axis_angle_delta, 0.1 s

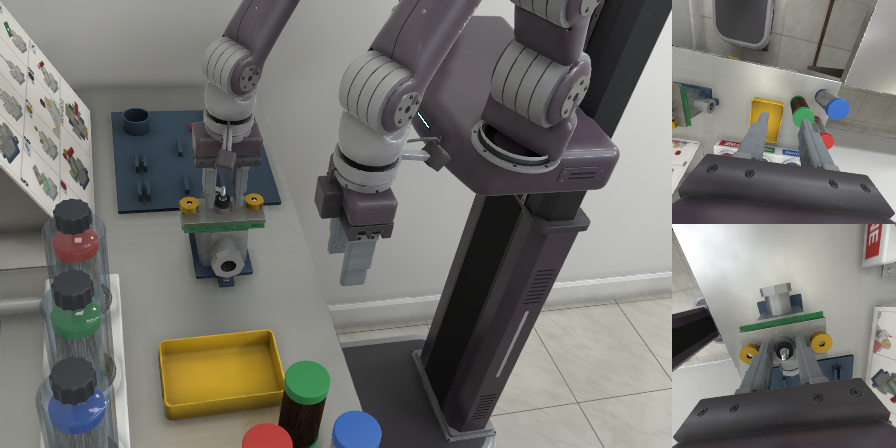R 452 71 968, 1 1 -100, 100 0 1, 34. L 357 367 1112, -1 0 -100, -2 100 0, 43. Base. Camera 607 945 1698, -28 -71 -65, -96 25 14

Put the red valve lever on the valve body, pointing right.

right position: 0.1 0.1 0.6
left position: 0.0 0.0 0.0
base: 0.0 0.0 0.0
